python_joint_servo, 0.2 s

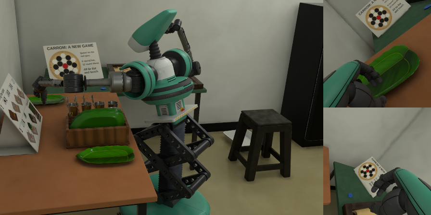R joints 26 66 61 139 91 -98 25, 366 -330 355, 46 7 -89, 87 16 46, 18, tips 15 30 125, 24 63 125, 6 63 125, -10 41 66, -22 39 60. L joints 108 50 -107 67 136 -33 -50, 719 258 35, 20 -17 -97, -73 63 -26, 27, tips 15 -26 124, 24 -68 125, 6 -68 125, -10 -40 66, -21 -39 60. Torso joints 131. Base. Camera -925 1646 816, 48 -80 -36, -85 -52 4
right.servo_j([0.450, 1.154, 1.058, 2.424, 1.594, -1.715, 0.429])
right.gripper.move(0.018)
right.move_thumb(0.015, 0.030, 0.125)
right.move_index(0.024, 0.063, 0.125)
right.move_middle(0.006, 0.063, 0.125)
right.move_ring(-0.010, 0.041, 0.066)
right.move_little(-0.022, 0.039, 0.060)
left.servo_j([1.892, 0.873, -1.876, 1.169, 2.373, -0.571, -0.869])
left.gripper.move(0.027)
left.move_thumb(0.015, -0.026, 0.124)
left.move_index(0.024, -0.068, 0.125)
left.move_middle(0.006, -0.068, 0.125)
left.move_ring(-0.010, -0.040, 0.066)
left.move_little(-0.021, -0.039, 0.060)
torso.move(0.131)
base.move(0.000, 0.000, 0.000)

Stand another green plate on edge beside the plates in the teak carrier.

right.move_thumb(0.015, 0.029, 0.124)
left.servo_j([1.875, 0.870, -1.868, 1.162, 2.375, -0.566, -0.880])
left.move_middle(0.007, -0.068, 0.125)
